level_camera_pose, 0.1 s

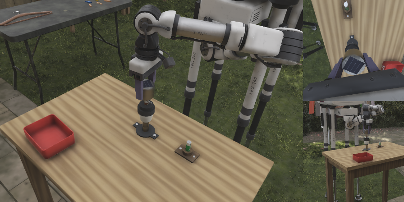R -2 461 656, -1 100 0, -52 -1 -85, 57. Base. Camera 637, 2 61 79, 100 -4 0
R500615414499600500448499415057 B500500500

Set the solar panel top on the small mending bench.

R494611410499600500441499419047
